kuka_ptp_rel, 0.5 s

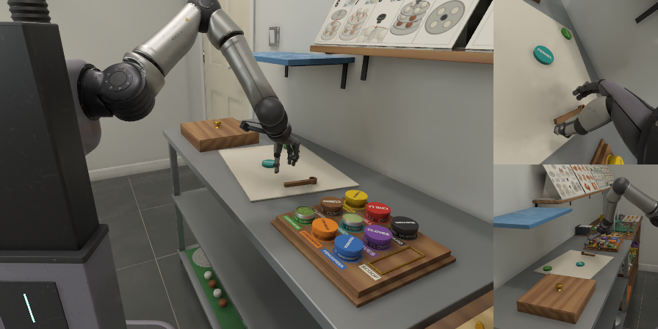R joints 137 27 -72 122 -66 50 53, 221 -530 69, 0 0 -100, 77 -64 0, 63, tips 13 2 105, 20 77 105, 5 77 105, -8 34 55. Torso joints 709. Base. Camera -619 -427 416, 92 1 -38, 1 -100 0

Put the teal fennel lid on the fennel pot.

PTP_REL {A1 -4.70, A2 -7.30, A3 16.16, A4 -6.91, A5 9.13, A6 -14.74, A7 7.95}
GRIP(62.7)
